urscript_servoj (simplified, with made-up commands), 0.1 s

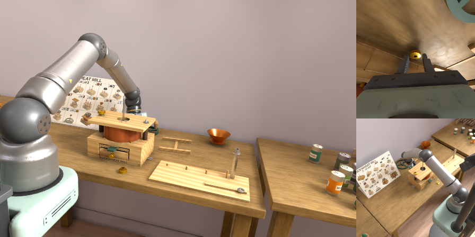R joints -3 57 -11 75 -10 67 138, 600 -104 31, -32 -30 -90, 69 -73 -1, 36. Torso joints 517. Base. Camera -475 -470 499, 94 16 -30, 20 -98 10
servoj([-0.0523, 1.0024, -0.1896, 1.3073, -0.1809, 1.1613, 2.4047])
rq_move(173)
set_torso([0.517])
set_base([0.000, 0.000, 0.0000])

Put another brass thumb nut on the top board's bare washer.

servoj([-0.0528, 1.0171, -0.1905, 1.3065, -0.1791, 1.1468, 2.4079])
